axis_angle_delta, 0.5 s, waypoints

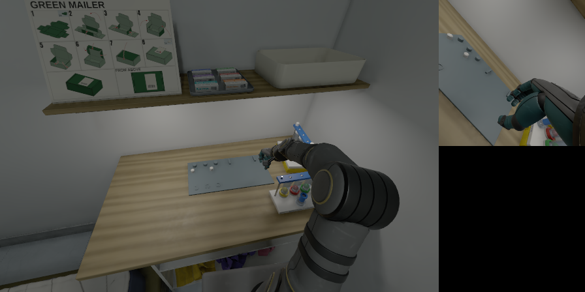R 537 -108 156, 4 1 -100, 99 12 4, 31, tips 13 18 104, 18 61 105, 3 61 105. Base. Camera 24 150 711, 76 -8 -64, -10 -99 0

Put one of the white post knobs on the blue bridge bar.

position: 10.0 19.0 -4.1; rotation: -0.27 0.55 0.79 3.1; gripper: 3.1; thumb: 0.0 0.0 0.0; index: 0.0 0.1 0.0; middle: 0.0 0.0 0.0
base: 0.0 0.0 0.0
